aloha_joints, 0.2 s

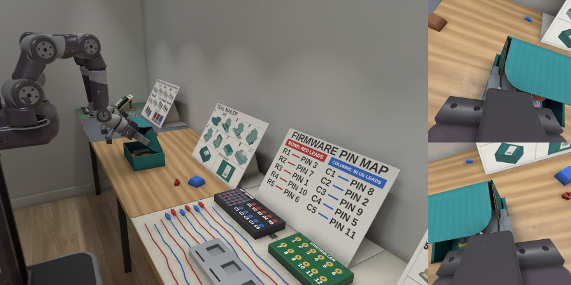R joints -21 28 47 104 23 -49 1, 488 -92 932, 76 -2 -65, -4 -100 -2, 6. L joints -24 20 60 94 34 -44 -3, 484 94 933, 75 9 -65, 14 -99 2, 6. Torso joints 777. Base. Camera 167 -1397 1396, 43 84 -34, 89 -45 1
[-0.423, 0.345, 1.039, 1.648, 0.598, -0.767, -0.053, 0.07, -0.370, 0.492, 0.819, 1.816, 0.395, -0.852, 0.018, 0.07, 0.777, 0.000, 0.000, 0.000]

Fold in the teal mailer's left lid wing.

[-0.457, 0.404, 1.144, 1.595, 0.556, -0.993, 0.031, 0.00, -0.391, 0.560, 0.915, 1.768, 0.371, -1.090, 0.066, 0.00, 0.777, 0.000, 0.000, 0.000]
